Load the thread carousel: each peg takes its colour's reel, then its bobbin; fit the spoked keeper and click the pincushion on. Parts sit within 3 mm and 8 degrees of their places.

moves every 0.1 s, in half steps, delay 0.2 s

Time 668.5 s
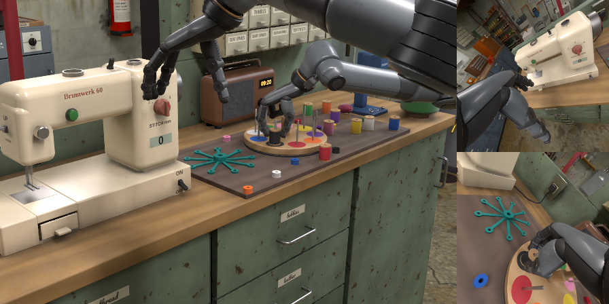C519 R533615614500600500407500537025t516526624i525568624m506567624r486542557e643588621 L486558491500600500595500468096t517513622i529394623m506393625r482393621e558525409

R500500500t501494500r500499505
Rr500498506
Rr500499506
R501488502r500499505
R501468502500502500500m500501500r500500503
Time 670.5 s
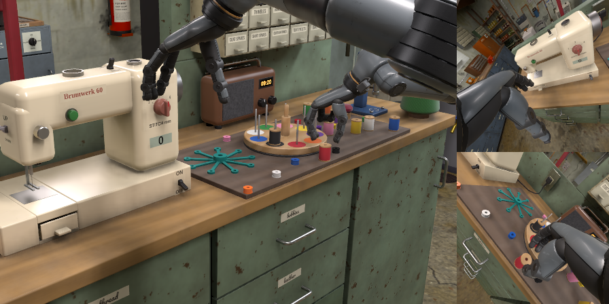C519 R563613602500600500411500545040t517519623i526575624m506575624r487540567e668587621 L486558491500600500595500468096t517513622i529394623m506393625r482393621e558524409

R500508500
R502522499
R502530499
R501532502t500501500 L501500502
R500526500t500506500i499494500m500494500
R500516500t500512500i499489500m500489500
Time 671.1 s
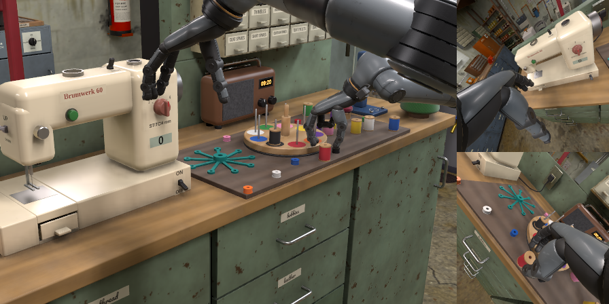C519 R563619601500600500411500545039t517519623i526575624m506575624r487540567e670589620 L486558491500600500595500468096t517513622i529394623m506393625r482393621e558524409

R500508500t500511500i499489500m500488500
Rt500502500i500499500m500499500
Rt501507498i500498499m500500499r500500498
Rt502514496i500495498m500497498r500500497
Rt502514496i499493498m500495498r500500497
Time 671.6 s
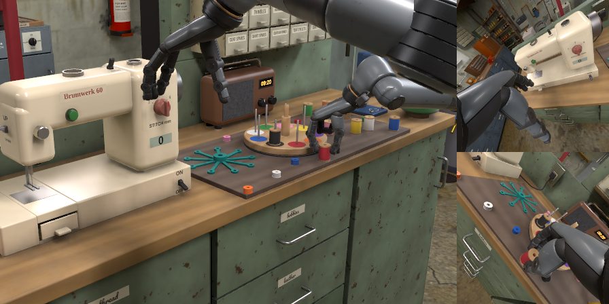C519 R563621601500600500411500545024t517527624i525568625m506567624r487540566e670590619 L486558491500600500595500468096t517513622i529394623m506393625r482393621e558524410

Rt501515496i499490498m500492498r500500497
Rt501514496r500500497
R500490500500504500500r500500497
R500474500500510500500r500500497
R496448501500514500500t501512497i499492498m500495498r500500497
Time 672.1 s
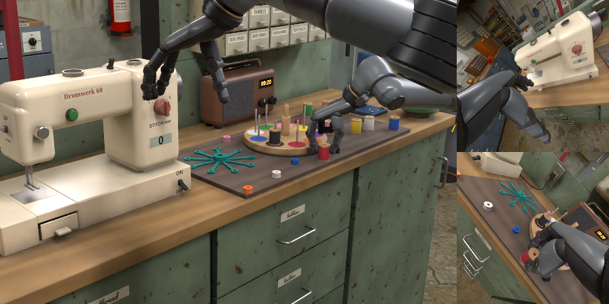C519 R563620601500600500411500546021t517529623i525567625m506566624r487540561e670590619 L486558492500600500595500468096t517513622i529394623m506393625r482393621e558524410

R489420506500520500500t501509498i499493498m500496498r500501497
R476410517500522500500e436482519 L499500498
R460414530500524500500r500501499
R448434540500524500500t501511497r500501499
R440458547500524500500r500502499
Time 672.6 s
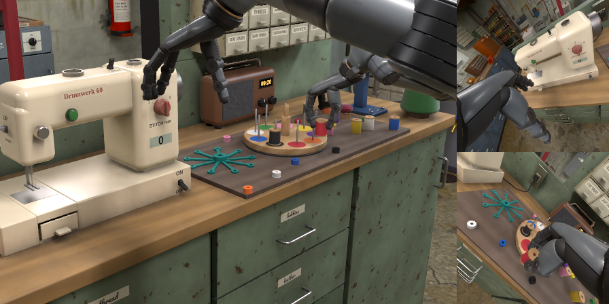C519 R558601605500600500421500562022t517528623i525567625m506566624r487541557e657587623 L486558491500600500595501468096t517513622i529394623m506393625r482393621e558525410

R452484539500520500500
R472508523500516500500t501512497m500495499
R490516510501510502500t501514496i499492498m500494498 L503498500
R498508504501504502500
hold
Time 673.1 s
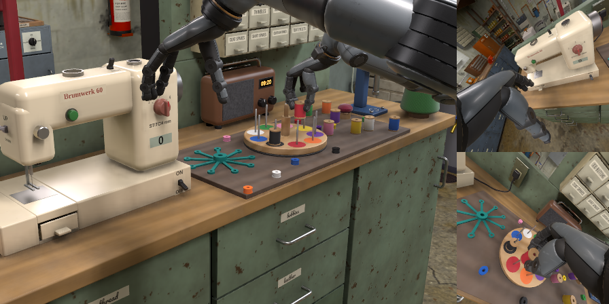C519 R548598613500600499433500574021t517528623i525567625m506566624r486543556e644585623 L486558491500600500595500469096t517513622i529394623m506393625r482393621e558524409

hold
Rt502510497i500494498m500496498
R496502495
R495504494m500496499
R496504495t501510498
R499506498
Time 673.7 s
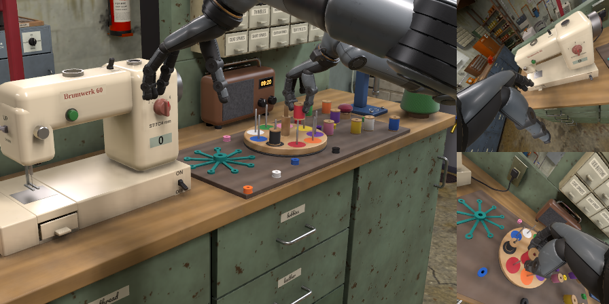C519 R547598613500600500433500574022t517528623i525567624m506566624r486543556e644585622 L486558492500600500595500468096t517513622i529394623m506393625r482393621e558524410

R500508500
R501510502
hold
R500502500
hold
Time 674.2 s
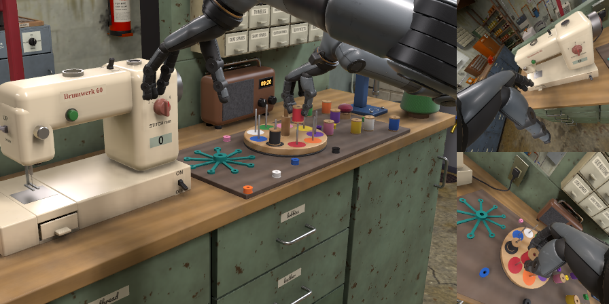C519 R547600613500600500433500574022t517528623i525567624m506566624r486543556e644586622 L486558492500600500595500468096t517513622i529394623m506393625r482393621e558524410

hold
R502520499
R503540500
R501552502
R500552500
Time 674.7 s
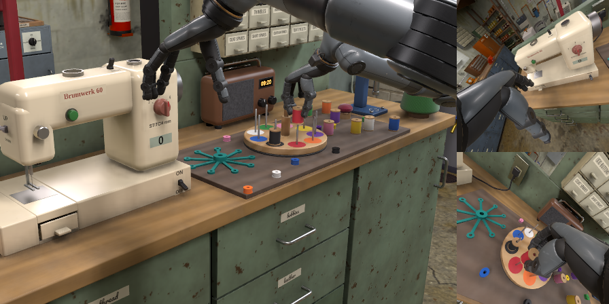C519 R547603613500600500433500574022t517528623i525567624m506566624r486543556e646588621 L486558491500600500595500468096t517513622i529394623m506393625r482393621e558524410

R502546499e513508497
R500532500t500508498i500495499m500497499
R500518500t500503500i500498500m500499500
R500508500t500499500i500501500m500501500
R500504500t500499500i500501500m500501500
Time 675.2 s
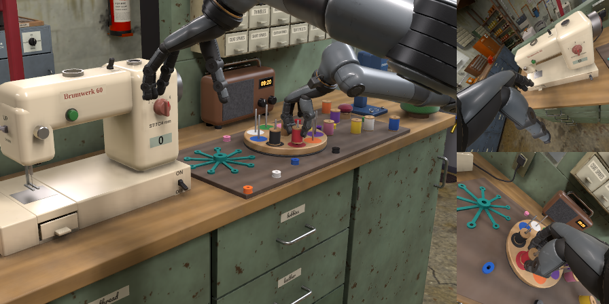C519 R547615613500600499433500574022t517528623i525567624m506566624r486543556e649590620 L486558491500600500595500468096t517513622i529394623m506393625r482393621e558525410

Rt500498500i500502500m500502500
Rt500498500i500502500m500503500
Rt500494500i500505500m500506500r500499502
Rr500499505
Ri500502500r500499505
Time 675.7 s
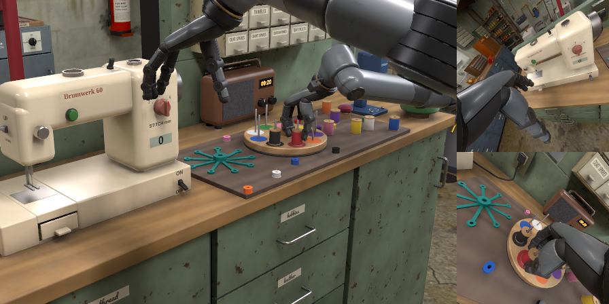C519 R547615613500600499433500574028t517525624i526570625m506569625r486543556e649590620 L486558491500600500595500468096t517513622i529394623m506393625r482393621e558525410

R500496500r500499505
R500482500r500499505
R504462505500498500500t500498500i500502500m500502500r500499504
R512440518r500499503
R525432537500498500500
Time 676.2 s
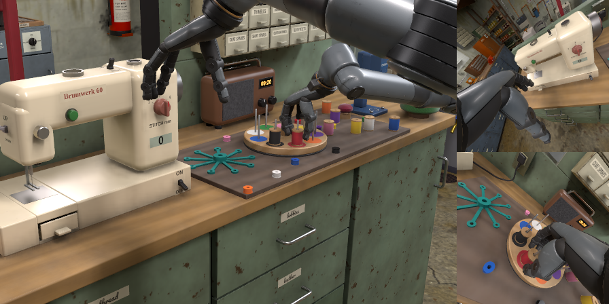C519 R547613613500600499433500574037t517520624i526573625m506573625r487541564e648589621 L486558492500600500595500468096t517513622i529394623m506393625r482393621e558525410

R540450558500496500500
R552476576
R557498585500498500500e577476509
R557514585500498500500e579478502
R554526582502496499500
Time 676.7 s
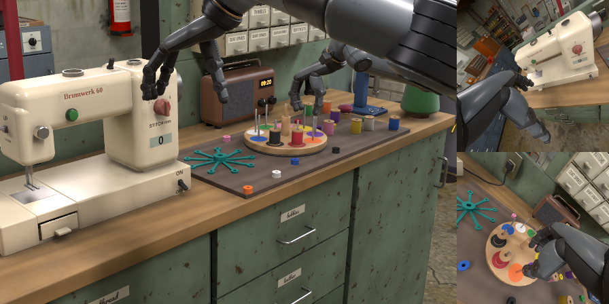C519 R556601627499600499431500572040t517519624i526575625m506575625r487540566e661583624 L486558491500600500595500468096t517513622i529394623m506393625r482393621e558525410

R550532578502496499500
R545538571
R541538562500498500500
R531532544
R517522524500498500500
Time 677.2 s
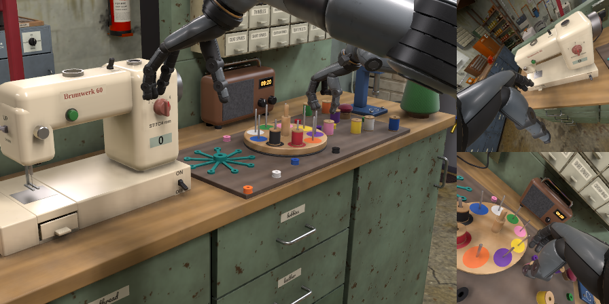C519 R570609648500600499429500570040t517519624i526575625m506575625r487540566e677580622 L486558491500600500595500468096t517513622i529394623m506393625r482393621e558524410

R505512509
hold
hold
hold
R502512499
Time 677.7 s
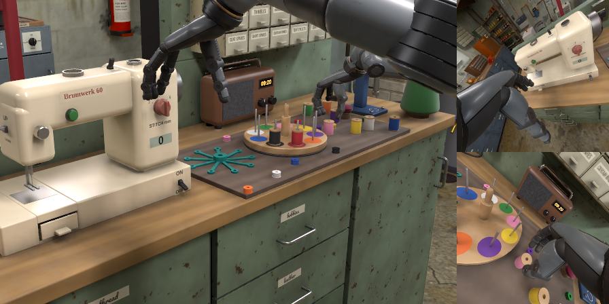C519 R573613653500600499428501569040t517519624i526575625m506575625r487540566e679580621 L486558491500600500595500468096t517513622i529394623m506393625r482393621e558524410

R502526499501500502500
R500534500
R502532499t500503500i500497500m500497500
R502522499t500509500i499492500m500491500
R500512500t500512500i499488500m500488500 L500500500
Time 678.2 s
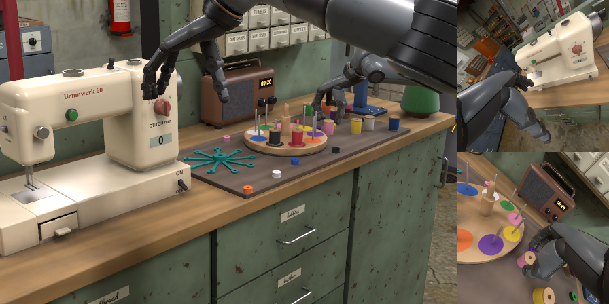C519 R573619653499600500428500569040t517519624i526575625m506575625r487540566e680583620 L486558491500600500595500468096t517513622i529394623m506393625r482393621e558524410

R500504500t500501500i500499500m500499500
Rt501506499i500497499m500498499r500500499
Rt501513496i500495498m500495497r500500497
Rt502517495i499491498m500492497
Rt501515496r500500497
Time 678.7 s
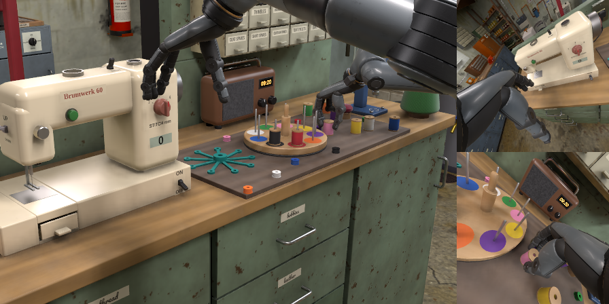C519 R573621653499600500428500569024t517527623i525568624m506567624r487540566e680583620 L486558492500600500595500468096t517513622i529394623m506393625r482393621e558524410

Rm500492498r500500497
R499500498r500500497
Rr500500497
R500490500r500500497
R500476500500498500500
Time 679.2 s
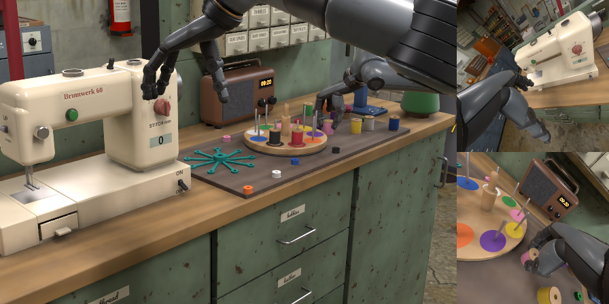C519 R573621653499600500428500569021t517529623i525567624m506566624r487540561e680584620 L486558492500600500595500468096t517513622i529394623m506393625r482393621e558524410

R496450501500496500500
R487424500500496500500r500501499
R474410500500496500500
R456412500500494500500
R436428501499494498500r500501499 L499500498
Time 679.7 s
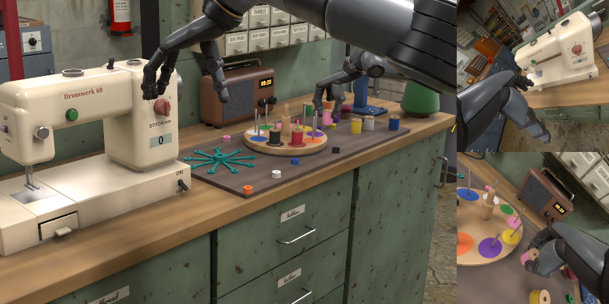C519 R571609653499600500426499568021t517529623i525567624m506566624r487541558e677579623 L486558492500600500595500468096t517513622i529394623m506393625r482393621e558524410

R419448502499494498500
R412474500500494500500
R412498500501494502500
R428512500501494502500
R456518500
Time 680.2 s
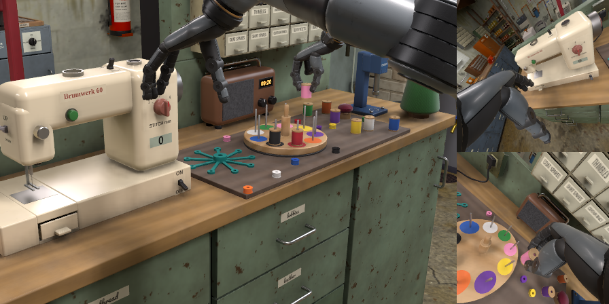C519 R551595653500600500422501563021t517529623i525567624m506566624r487542557e654576628 L486558491500600500595500469096t517513622i529394623m506393625r482393621e558524409

R480516501501498502500 L501500502
R496508501
hold
hold
R500500500
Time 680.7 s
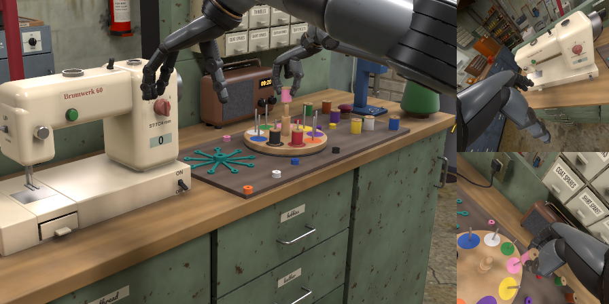C519 R543598653500600500421500561021t517529623i525567624m506566624r487542557e649577627 L486558492500600500595500468096t517513622i529394623m506393625r482393621e558524410

R500502500
R496504498 L502500499
R496506498
R497508500
R500518500
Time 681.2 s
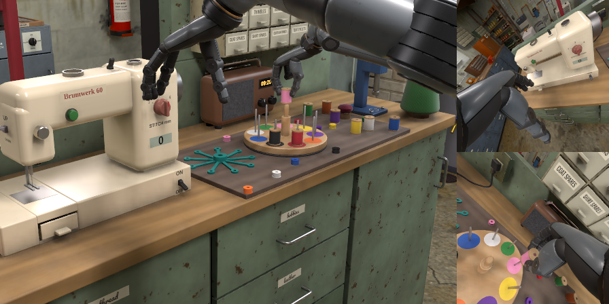C519 R542598653500600500421500561021t517529623i525567624m506566624r487542557e648577627 L486558491500600500595500468096t517513622i529394623m506393625r482393621e558524409

R500530500
R500542500
R501552502
R500550500
R502544499e507510496
